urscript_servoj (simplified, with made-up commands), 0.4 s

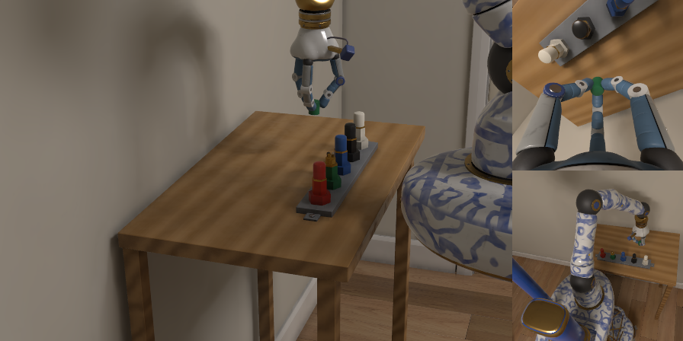R joints 1 28 -32 109 20 48 -72, 453 -194 114, 1 -1 -100, 88 48 1, 14, tips 0 -15 145, 13 7 145, -13 7 145. Torso joints 511. Base. Camera -12 1306 625, 34 -86 -38, -93 -35 -3
servoj([0.0106, 0.4918, -0.5577, 1.8948, 0.3448, 0.8350, -1.2501])
rq_move(229)
set_thumb([0.000, -0.015, 0.145])
set_index([0.013, 0.007, 0.145])
set_middle([-0.013, 0.007, 0.145])
set_torso([0.511])
set_base([0.000, 0.000, 0.0000])

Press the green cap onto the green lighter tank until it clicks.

servoj([-0.2178, 0.3046, -0.5703, 2.1656, 0.2472, 0.7274, -1.0210])
rq_move(234)
set_thumb([0.000, 0.008, 0.132])
set_index([-0.015, -0.009, 0.123])
set_middle([0.015, -0.009, 0.123])
set_base([0.000, 0.000, 0.0003])
